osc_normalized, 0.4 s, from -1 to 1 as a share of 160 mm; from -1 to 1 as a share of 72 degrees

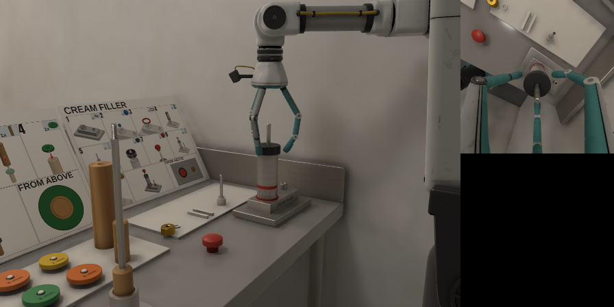R 484 -459 171, 0 0 -100, 5 -100 0, 73, tips 0 -43 199, 38 21 199, -37 22 199. Base. Camera 1 391 371, 56 -80 -22, -82 -57 0

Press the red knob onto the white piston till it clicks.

[0.000, 0.027, 0.210, -0.012, -0.017, 0.007, 0.16, 0.000, 0.000, 0.000, 0.000, 0.000, 0.000, 0.000, 0.000, 0.000, 0.000, 0.000, 0.000]
